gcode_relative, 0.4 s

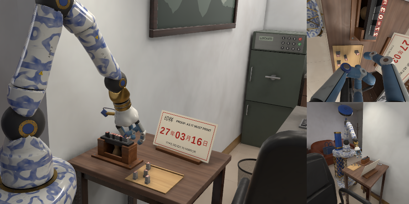R 435 -134 130, 33 -10 -94, 81 -48 33, 36, tips 0 29 102, 21 12 147, -21 12 147. Base. Camera -551 -672 608, 87 41 -28, 43 -90 3

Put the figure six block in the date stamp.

G91 G1 X-18.3 Y-54.7 Z-44.1 A3.7 B16.3 C30.9 S36.0
